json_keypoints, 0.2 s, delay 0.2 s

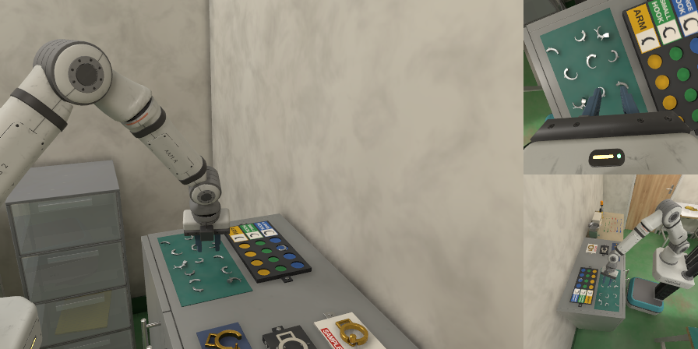R 521 394 46, 5 40 -92, 99 -10 1, 35. Base. Camera 449 -590 599, 20 92 -34, 98 -20 2
{"arm": {"points": [515.1, 346.6, 155.8, 494.2, 396.7, 45.4, 548.5, 391.2, 46.1]}, "base": [0.0, 0.0, 0.000]}

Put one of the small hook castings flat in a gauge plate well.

{"arm": {"points": [489.4, 346.4, 139.4, 468.1, 395.3, 28.5, 522.4, 389.9, 29.1]}}
